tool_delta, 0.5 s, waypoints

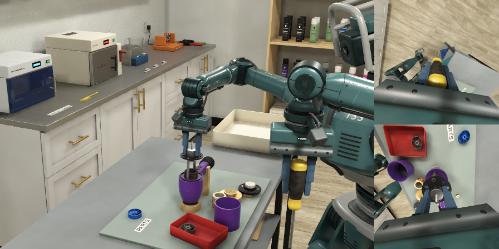R 25 586 1411, -1 100 0, -93 -1 37, 30. L 214 407 811, 0 100 -1, -99 0 16, 29. Base. Camera 1622, 1 33 94, 100 -2 0

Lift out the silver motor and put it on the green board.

R480557461500500500470 L500500500500500500472
